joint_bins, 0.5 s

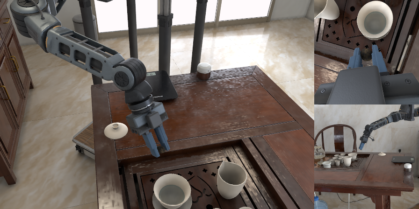R joints -17 78 -99 76 -109 51 -149, 700 609 104, 9 47 -88, 94 -34 -9, 25. Torso joints 346. Camera 1133 871 655, -67 -42 -62, -53 85 0

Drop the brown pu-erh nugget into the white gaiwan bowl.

109 118 128 80 117 92 103 64 128
